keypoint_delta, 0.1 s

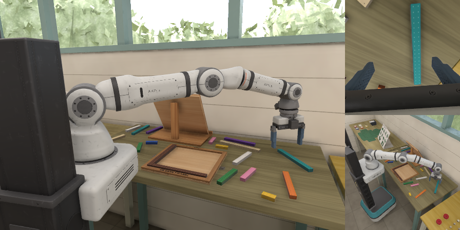R 478 357 915, 5 100 1, 99 -5 14, 108. Base. Camera 440, 0 24 97, 100 2 0

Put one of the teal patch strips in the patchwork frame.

R499542500502502500502499500 B500500500
